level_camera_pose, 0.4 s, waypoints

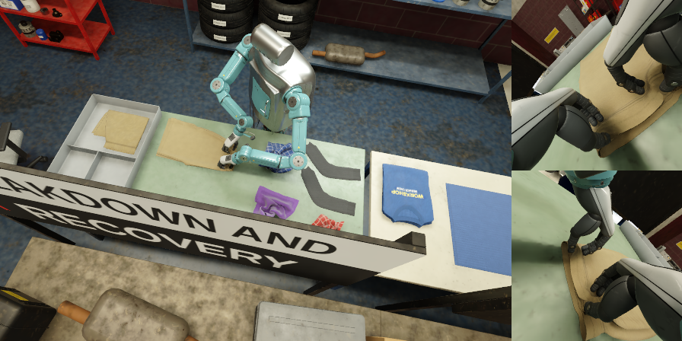R -72 1566 955, 0 100 0, -85 0 -52, 22, tips 15 30 124, 21 66 125, 4 67 125. L -93 1567 842, -2 100 0, 99 2 -10, 24, tips 15 -27 125, 21 -65 125, 4 -66 125. Base. Camera 1585, 4 89 46, 100 -5 0
R482892489500600500415500448022t500500500i500500500m500500500 L477892460498600500599502490024t500500500i500500500m500500500 B500500500

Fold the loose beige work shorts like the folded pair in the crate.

R482893489500600500415500448000t503528490i499480494m500490497 L477893460500600500599500490001t502480494i500511497m500506499
